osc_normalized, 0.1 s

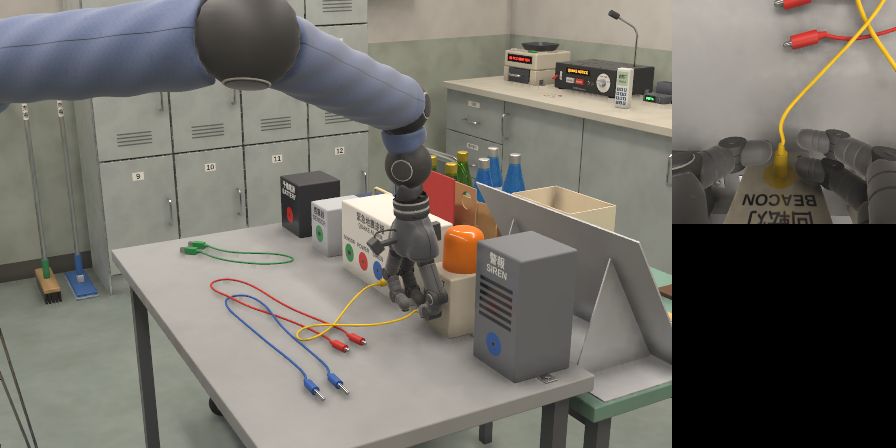R 803 -457 44, 9 0 -100, 5 100 0, 23, tips 0 -23 158, 15 22 160, -15 22 160. Camera 86 -1568 620, 43 85 -30, 89 -46 -2

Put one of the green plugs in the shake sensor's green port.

[-0.037, 0.001, 0.060, 0.000, 0.000, 0.000, 0.72, 0.000, 0.000, 0.000, 0.000, 0.000, 0.000, 0.000, 0.000, 0.000]
